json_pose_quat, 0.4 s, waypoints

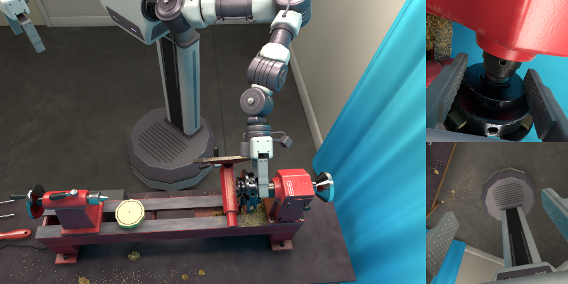R 445 9 432, 0 0 -100, 0 -100 0, 104. L 319 749 284, 60 59 -54, 38 38 84, 67. Camera 654 859 987, -44 -35 -83, -66 75 3
{"right": {"position": [0.445, 0.009, 0.432], "rotation": [0.000, 1.000, 0.000, 0.000], "gripper": 0.104}, "left": {"position": [0.319, 0.749, 0.284], "rotation": [0.186, 0.337, 0.810, 0.443], "gripper": 0.067}}

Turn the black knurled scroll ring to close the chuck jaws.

{"right": {"position": [0.446, 0.009, 0.432]}, "left": {"position": [0.318, 0.748, 0.282], "rotation": [0.105, 0.370, 0.887, 0.256], "gripper": 0.058}}
